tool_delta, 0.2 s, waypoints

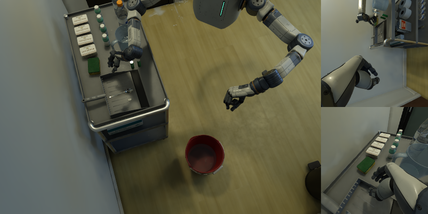R -292 1353 744, -43 81 -40, -45 20 87, 27, tips 15 26 124, 21 68 125, 4 68 126, -12 69 122, -27 70 109. L 282 1181 444, -24 78 -58, 92 1 -38, 0, tips 15 -37 124, 16 -56 125, 6 -44 74, -10 -40 66, -21 -39 60. Camera 2300, -2 93 36, 100 2 0

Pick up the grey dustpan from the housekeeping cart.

R492510523501501500501t500500500i500500500m500500500r500500500l500500500 L500500500500500500501i500500500m500500500r500500500l500500500
